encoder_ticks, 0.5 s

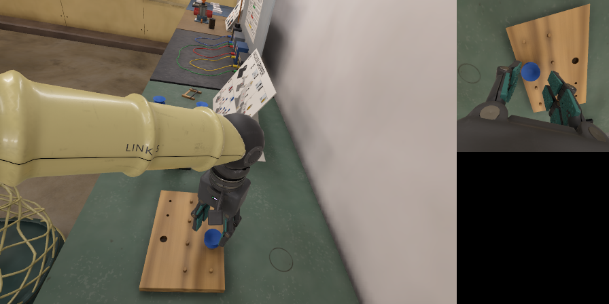R joints 126 35 40 84 -55 -70 -24, 849 -293 943, -1 0 -100, -81 58 1, 52. Torso joints 536. Camera 762 -584 1390, 21 75 -62, 98 -13 17
3487,2441,2503,3008,1420,1250,1771,52,536

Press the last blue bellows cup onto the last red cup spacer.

3476,2441,2501,3003,1412,1260,1772,52,537
